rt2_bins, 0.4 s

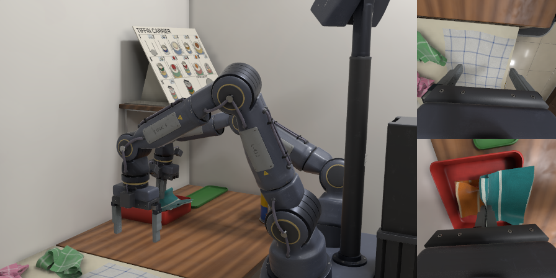R 690 -186 77, 11 0 -99, -99 1 -11, 2. L 434 311 146, 0 0 -100, -100 2 0, 109. Base. Camera -327 1354 625, 46 -87 -18, -88 -47 1

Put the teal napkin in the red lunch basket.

0 139 128 125 128 120 128 252 128 128 128 128 128 128 3 128 128 128
